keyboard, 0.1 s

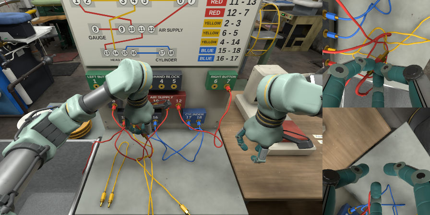R 291 432 292, 13 99 5, -93 14 -33, 27, tips 0 -21 146, 19 10 146, -19 10 146. L -71 432 380, -1 99 13, 67 11 -74, 2, tips 0 4 142, 10 -4 145, -12 -3 145. Base. Head 0 40. Camera 1532, 0 65 76, 100 0 0

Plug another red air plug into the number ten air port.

L> d3 r1 i2 q9 l2 x2
